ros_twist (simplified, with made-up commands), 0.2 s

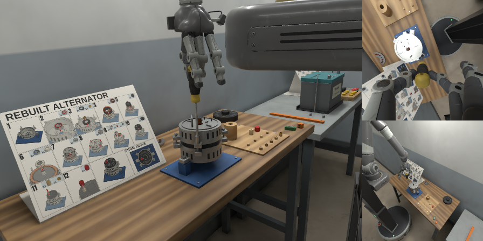R 357 -145 314, 0 1 -100, -75 66 0, 25, tips 0 -26 175, 30 99 175, 0 23 177, -30 101 174. Base. Camera 21 530 433, 47 -82 -31, -88 -48 -7

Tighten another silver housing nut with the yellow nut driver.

twist: {linear: {x: -0.001, y: -0.002, z: -0.001}, angular: {x: -0.04, y: 0.00, z: -0.12}}
gripper: {position: 0.010}
thumb: {thumb_x: 0.000, thumb_y: 0.000, thumb_z: 0.000}
index: {index_x: 0.000, index_y: 0.000, index_z: 0.000}
middle: {middle_x: 0.000, middle_y: 0.000, middle_z: 0.000}
ring: {ring_x: 0.000, ring_y: 0.000, ring_z: 0.000}
cmd_vel: {linear: {x: 0.000, y: 0.000}, angular: {z: 0.00}}
